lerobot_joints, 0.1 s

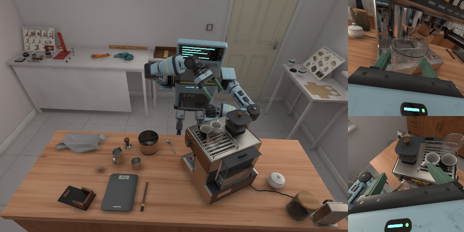R joints 151 17 -85 75 -71 61 15, 543 53 485, 52 64 -58, 79 -62 3, 110. L joints 99 32 -97 132 -8 -105 -86, 517 112 139, 99 7 -13, 7 -100 -1, 72. Torso joints 444. Base. Camera 1421 -165 1075, -75 0 -66, -3 100 3
{"right_j1.pos": 151.2, "right_j2.pos": 17.3, "right_j3.pos": -85.1, "right_j4.pos": 75.1, "right_j5.pos": -70.7, "right_j6.pos": 60.5, "right_j7.pos": 14.9, "right_grip.pos": 100, "left_j1.pos": 99.4, "left_j2.pos": 32.1, "left_j3.pos": -96.8, "left_j4.pos": 132.0, "left_j5.pos": -8.5, "left_j6.pos": -104.5, "left_j7.pos": -85.7, "left_grip.pos": 66, "t1.pos": 444.0, "forward.pos": 0.0, "left.pos": 0.0, "turn_left.pos": 0.0}

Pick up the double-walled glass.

{"right_j1.pos": 151.2, "right_j2.pos": 17.4, "right_j3.pos": -85.1, "right_j4.pos": 75.3, "right_j5.pos": -70.7, "right_j6.pos": 60.4, "right_j7.pos": 14.9, "right_grip.pos": 100, "left_j1.pos": 97.6, "left_j2.pos": 19.3, "left_j3.pos": -94.8, "left_j4.pos": 121.5, "left_j5.pos": -7.8, "left_j6.pos": -111.6, "left_j7.pos": -85.9, "left_grip.pos": 57, "t1.pos": 444.1, "forward.pos": 0.2, "left.pos": -0.2, "turn_left.pos": 0.0}
